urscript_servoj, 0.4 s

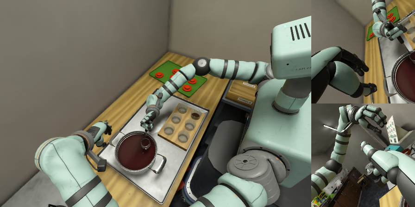R joints 104 12 -107 61 30 74 118, 407 222 257, -88 45 13, 47 88 12, 0, tips 54 80 67, 19 38 47, 4 38 45. L joints 59 83 -21 84 153 -98 -19, 521 358 308, 11 -14 -98, -37 91 -17, 27, tips 12 -19 105, 17 -58 105, 4 -59 105. Torso joints 201. Base. Camera 238 466 772, 36 -54 -76, -84 -54 -2
servoj([1.8118, 0.2053, -1.8750, 1.0693, 0.5254, 1.2896, 2.0598]) # right
rq_move(255) # right
set_thumb([0.054, 0.080, 0.067]) # right
set_index([0.019, 0.038, 0.047]) # right
set_middle([0.004, 0.038, 0.045]) # right
servoj([1.0317, 1.4532, -0.3736, 1.4601, 2.6641, -1.7153, -0.3328]) # left
rq_move(171) # left
set_thumb([0.012, -0.019, 0.105]) # left
set_index([0.017, -0.058, 0.105]) # left
set_middle([0.004, -0.059, 0.105]) # left
set_torso([0.201])
set_base([0.000, 0.000, 0.0000])

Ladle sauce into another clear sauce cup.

servoj([1.8032, 0.2204, -1.8778, 1.0759, 0.5299, 1.3025, 2.0772]) # right
set_index([0.019, 0.040, 0.047]) # right
set_middle([0.004, 0.039, 0.044]) # right
servoj([1.0326, 1.4526, -0.3742, 1.4604, 2.6633, -1.7152, -0.3321]) # left
rq_move(172) # left
set_thumb([0.012, -0.020, 0.105]) # left
set_base([0.000, 0.000, 0.0003])
